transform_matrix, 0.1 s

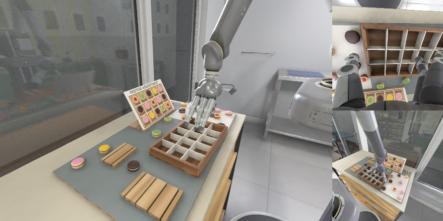R 441 106 93, -2 12 -99, -17 98 12, 152, tips 0 -92 176, 30 123 159, 0 90 178, -30 124 157. Base. Camera 123 677 414, 64 -65 -41, -72 -69 -1
matrix: -0.986 -0.168 -0.019 0.441 -0.170 0.979 0.117 0.106 -0.001 0.118 -0.993 0.093; gripper: 0.152; thumb: 0.000 -0.092 0.176; index: 0.030 0.123 0.159; middle: 0.000 0.090 0.178; ring: -0.030 0.124 0.157
base: 0.000 0.000 0.000

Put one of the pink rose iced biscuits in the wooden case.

matrix: -0.986 -0.169 -0.019 0.442 -0.170 0.979 0.117 0.103 -0.001 0.118 -0.993 0.101; gripper: 0.139; thumb: 0.000 -0.081 0.176; index: 0.030 0.125 0.157; middle: 0.000 0.079 0.178
